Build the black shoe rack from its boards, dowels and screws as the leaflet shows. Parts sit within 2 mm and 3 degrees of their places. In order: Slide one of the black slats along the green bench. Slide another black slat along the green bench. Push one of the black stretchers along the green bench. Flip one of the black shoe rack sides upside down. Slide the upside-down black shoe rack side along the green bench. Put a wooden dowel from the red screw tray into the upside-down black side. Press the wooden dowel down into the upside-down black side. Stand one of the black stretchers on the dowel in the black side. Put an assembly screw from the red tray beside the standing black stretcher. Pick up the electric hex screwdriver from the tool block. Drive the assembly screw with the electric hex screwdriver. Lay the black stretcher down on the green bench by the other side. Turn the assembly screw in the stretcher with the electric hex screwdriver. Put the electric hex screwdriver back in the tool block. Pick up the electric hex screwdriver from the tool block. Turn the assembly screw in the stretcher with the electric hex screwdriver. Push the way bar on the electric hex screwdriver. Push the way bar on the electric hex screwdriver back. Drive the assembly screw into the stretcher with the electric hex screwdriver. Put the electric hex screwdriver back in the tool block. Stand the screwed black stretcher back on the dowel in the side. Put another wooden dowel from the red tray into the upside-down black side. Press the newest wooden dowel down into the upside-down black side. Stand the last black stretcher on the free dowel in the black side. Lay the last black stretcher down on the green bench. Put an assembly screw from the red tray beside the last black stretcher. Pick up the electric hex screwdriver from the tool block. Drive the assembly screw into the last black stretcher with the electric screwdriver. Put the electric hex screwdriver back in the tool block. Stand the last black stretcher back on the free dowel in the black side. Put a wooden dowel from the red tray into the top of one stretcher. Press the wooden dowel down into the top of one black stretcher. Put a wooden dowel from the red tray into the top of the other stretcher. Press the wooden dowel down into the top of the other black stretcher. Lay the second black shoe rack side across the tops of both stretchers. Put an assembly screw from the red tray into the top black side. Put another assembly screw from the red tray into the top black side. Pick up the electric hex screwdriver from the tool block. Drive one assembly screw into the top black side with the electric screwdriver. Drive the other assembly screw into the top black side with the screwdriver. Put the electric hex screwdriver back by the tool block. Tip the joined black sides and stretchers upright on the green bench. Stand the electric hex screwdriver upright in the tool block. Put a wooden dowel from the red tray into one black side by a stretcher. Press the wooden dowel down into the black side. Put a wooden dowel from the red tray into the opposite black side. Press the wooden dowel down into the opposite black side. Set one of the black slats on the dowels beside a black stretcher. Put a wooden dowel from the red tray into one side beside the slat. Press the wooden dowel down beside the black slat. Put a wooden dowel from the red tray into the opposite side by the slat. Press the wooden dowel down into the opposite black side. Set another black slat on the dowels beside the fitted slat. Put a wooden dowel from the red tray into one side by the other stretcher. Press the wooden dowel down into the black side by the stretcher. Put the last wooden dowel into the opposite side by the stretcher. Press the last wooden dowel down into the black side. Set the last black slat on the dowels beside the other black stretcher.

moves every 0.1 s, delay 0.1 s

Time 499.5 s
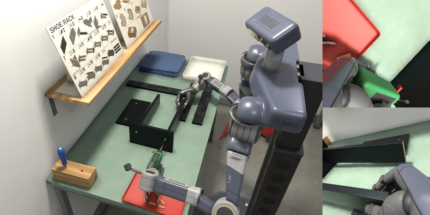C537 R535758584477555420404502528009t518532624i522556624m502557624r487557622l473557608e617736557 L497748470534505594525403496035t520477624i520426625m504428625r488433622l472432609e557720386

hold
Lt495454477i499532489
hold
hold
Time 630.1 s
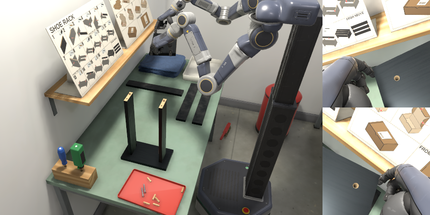C537 R506664629499598479400501510054t512500624i515594626m506544574r490541566l479539560e598650664 L503663568501597524600500496055t512500624i515406625m506456575r490460565l479461560e558671509

Rt526505499 B500500568
Lt526496500 B500500568
Li505503502 B501500565
B501500557
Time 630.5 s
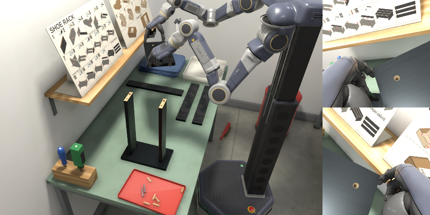C537 R493664601504598480401502490054t512500624i515595626m506544574r490541566l479539560e575650654 L502664539496597524599499517055t512501624i515406625m506456575r490460565l479461560e568671495

B500500545
Rt526504500 Lt526496499 B500501531
Ri503496500 Li504503500 B500501515
hold
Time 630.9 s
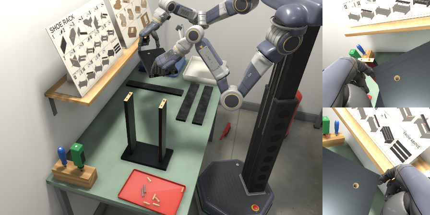C537 R487664580507598481403502476054t512500624i515595626m506544574r490541566l479539560e561650644 L505663521493597523595499531054t512500625i515405626m506456575r490460565l479461560e577671486

B500500501
B500500503
B500500505
Li504504501 B500500507
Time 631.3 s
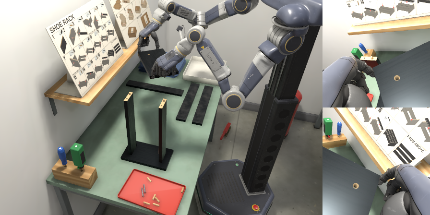C537 R487664579507598480403502475054t512499624i515594625m506544574r490541566l479539560e560650643 L505663520493597523595500531054t512500624i515405625m506456575r490460565l479461560e578671485

Ri503497501 Lt526497499 B500500509
Rt526505499 B500500510
B500500511
B500500512
